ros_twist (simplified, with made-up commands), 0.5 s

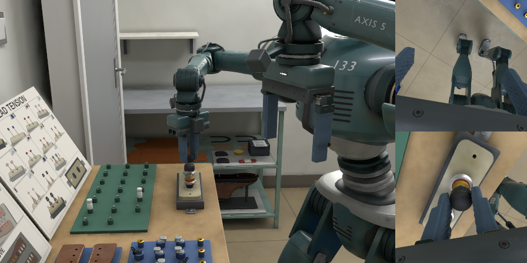R 302 -299 98, 0 0 -100, -96 -27 0, 26. L 359 211 300, 0 0 -100, 0 -100 0, 110. Base. Camera 772 729 518, -42 -86 -30, -90 44 -1

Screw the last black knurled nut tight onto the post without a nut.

right_twist: {linear: {x: -0.001, y: 0.000, z: -0.001}, angular: {x: 0.00, y: 0.01, z: -2.03}}
right_gripper: {position: 0.018}
left_twist: {linear: {x: 0.000, y: 0.000, z: 0.000}, angular: {x: 0.00, y: 0.00, z: 0.00}}
left_gripper: {position: 0.110}
cmd_vel: {linear: {x: 0.000, y: 0.000}, angular: {z: 0.000}}
